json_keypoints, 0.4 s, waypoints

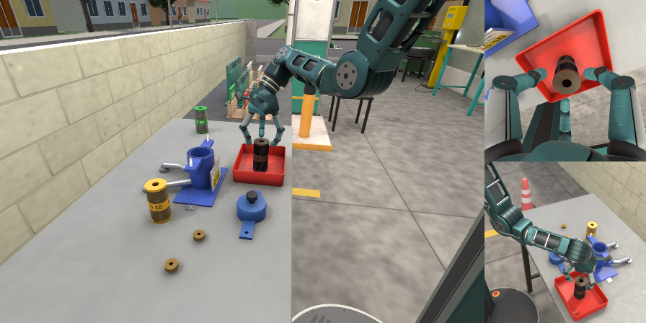R 480 -91 117, 3 0 -100, -39 -92 -1, 68, tips 0 -42 152, 37 21 152, -36 21 152. Base. Camera 25 518 461, 57 -65 -49, -75 -66 1
{"arm": {"points": [477.4, -91.4, 237.2, 497.7, -51.1, 117.7, 463.2, -131.5, 116.7], "thumb": [0.0, -42.1, 152.2], "index": [36.5, 21.1, 152.4], "middle": [-36.3, 21.0, 152.0]}, "base": [0.0, 0.0, 0.000]}

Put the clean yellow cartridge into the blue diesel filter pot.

{"arm": {"points": [455.1, -23.8, 271.3, 503.1, 16.1, 159.9, 472.6, -65.7, 151.9], "thumb": [0.0, -42.4, 152.2], "index": [37.1, 21.4, 152.3], "middle": [-37.0, 21.6, 152.0]}}
